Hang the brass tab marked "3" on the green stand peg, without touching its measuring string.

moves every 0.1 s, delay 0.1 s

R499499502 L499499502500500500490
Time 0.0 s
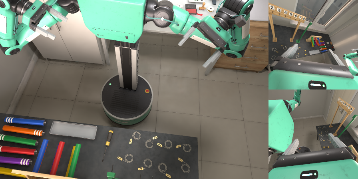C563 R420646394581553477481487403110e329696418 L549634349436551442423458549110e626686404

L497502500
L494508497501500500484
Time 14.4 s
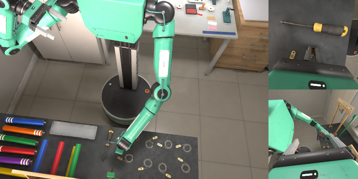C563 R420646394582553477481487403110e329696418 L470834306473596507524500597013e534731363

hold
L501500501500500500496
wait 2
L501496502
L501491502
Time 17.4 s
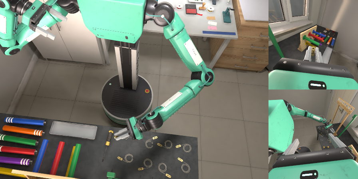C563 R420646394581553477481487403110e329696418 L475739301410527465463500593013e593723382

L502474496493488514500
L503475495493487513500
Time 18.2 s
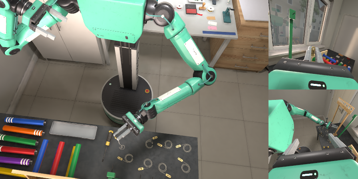C563 R420646394581553477481487403110e329696418 L477718295429485431430500572013e595721382

L502473487499481501500
L502475485500481500500
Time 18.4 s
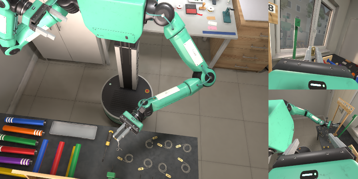C563 R420646394581553477481487403110e329696418 L478712292439481423421500562013e593720378

L502476484500481499500
L502477482500481500500
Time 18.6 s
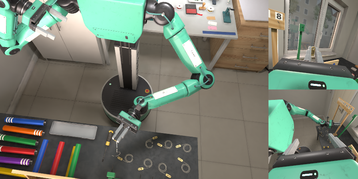C563 R420646394581553477481487403110e329696418 L478706289451481415413500550013e589719374

L502480481500483500500
L502483481499484500500
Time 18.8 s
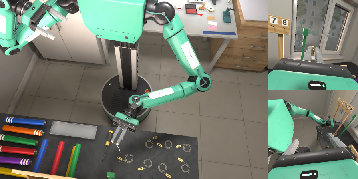C563 R420646394581553477481487403110e329696418 L479702285464482408407500536013e584719370

L501486483500487500500
L501489485500490500500
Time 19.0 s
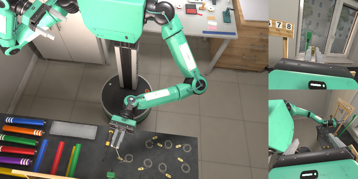C563 R420646394581553477481487403110e329696418 L479698280475482405403500525013e578720367

L501493489500494500500
L501495493499497501500
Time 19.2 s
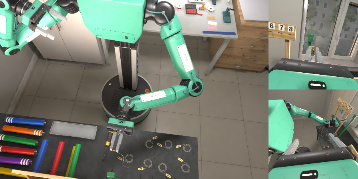C563 R420646394581553477481487403110e329695418 L479696276483482403401500517013e573720364

L502497497
L502499500500500500500
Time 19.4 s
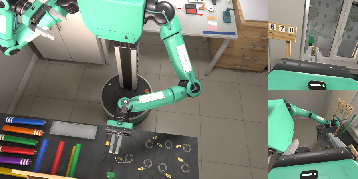C563 R420646394581553477481487403110e329695418 L479695274486482403401500515013e571720363

hold
hold
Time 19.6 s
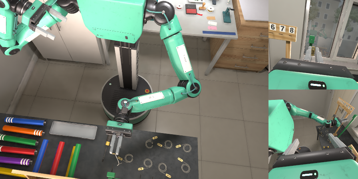C563 R420646394581553477481487403110e329695418 L479695274486482403401500514013e571720363

hold
hold
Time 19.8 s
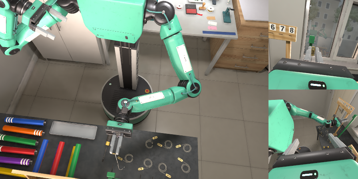C563 R420646394581553477481487403110e329695418 L479695274486482403401500515013e571720363

L501499502
hold
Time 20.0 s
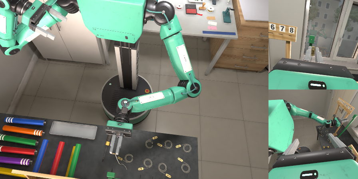C563 R420646394581553477481487403110e329696418 L479695274486482403401500515013e571720363

hold
hold
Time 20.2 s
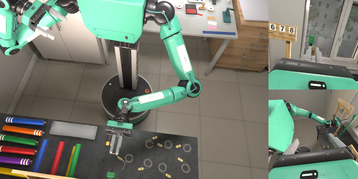C563 R420646394582553477481487403110e329696418 L479695274486482403401500515013e571720363

hold
hold
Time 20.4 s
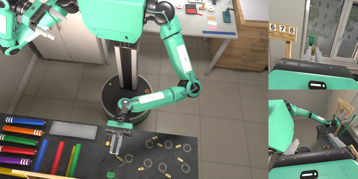C563 R420646394581553477481487403110e329696418 L479695274486482403401500515013e571720363

hold
hold
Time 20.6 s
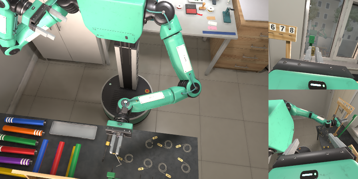C563 R420646394582553477481487403110e329696418 L479695274486482403401500515013e571720363

hold
hold
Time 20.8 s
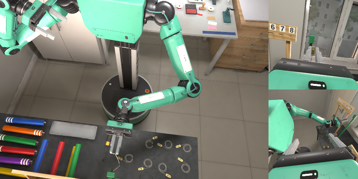C563 R420646394582553477481487403110e329696418 L479695274486482403401500515013e571720363

hold
hold
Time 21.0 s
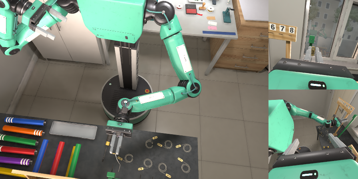C563 R420646394582553477481487403110e329696418 L479695274486482403401500515013e571720363

hold
hold
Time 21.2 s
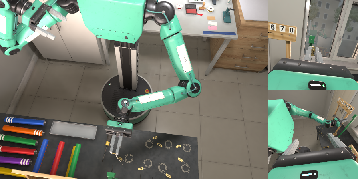C563 R420646394582553477481487403110e329696418 L479695274486482403401500515013e571720363

hold
hold
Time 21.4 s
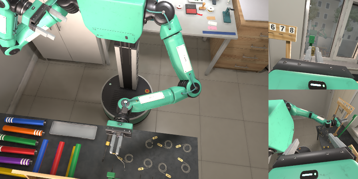C563 R420646394582553477481487403110e329696418 L479695274486482403401500515013e571720363

hold
hold
